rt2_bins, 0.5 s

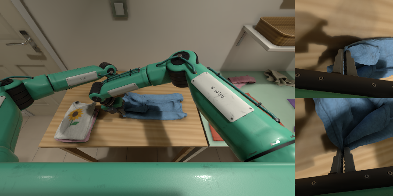R 481 145 51, 2 -36 -93, 0 -93 36, 4. L 625 140 48, -4 -35 -94, -2 -94 35, 4. Base. Head 0 53. Camera 131 2 661, 60 0 -80, 0 -100 0

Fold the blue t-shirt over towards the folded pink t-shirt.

0 128 144 110 125 129 128 255 128 141 113 125 128 128 250 128 128 128 128 128
